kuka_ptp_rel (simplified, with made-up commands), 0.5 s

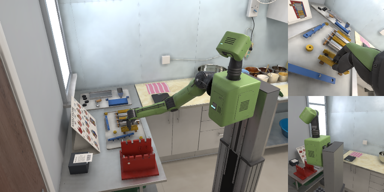R joints 13 40 61 -79 92, 400 -601 884, -1 -2 -100, -22 -97 3, 0, tips 15 39 124, 23 53 125, 6 54 124, -10 41 58. Torso joints 856. Base. Camera 861 774 1973, -34 -80 -49, -91 41 -3

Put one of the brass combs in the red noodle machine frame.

PTP_REL {A1 -0.94, A2 -0.59, A3 18.80, A4 -8.36, A5 -9.02}
GRIP(0.1)
SET_ring({ring_x 0.0, ring_y 0.8, ring_z -1.6})
